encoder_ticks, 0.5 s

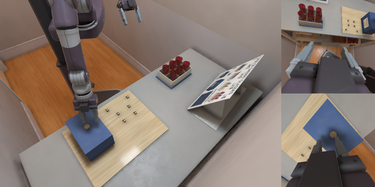R joints 91 16 84 60 2 1 -1, 52 -581 162, -1 -33 -95, -100 3 0, 46. L joints -10 9 49 122 -61 -44 8, 316 8 301, 22 -65 -73, -90 -43 11, 94. Torso joints 902. Base. Camera 226 -985 845, 9 61 -79, 99 -13 1
3085,2226,3008,2730,2067,2058,2034,46,1938,2155,2609,3438,1356,1553,2140,94,902,0,0,2048

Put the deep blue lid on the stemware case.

3120,2247,2988,2716,2067,2066,2027,46,1938,2154,2610,3438,1357,1553,2139,94,902,0,0,2048
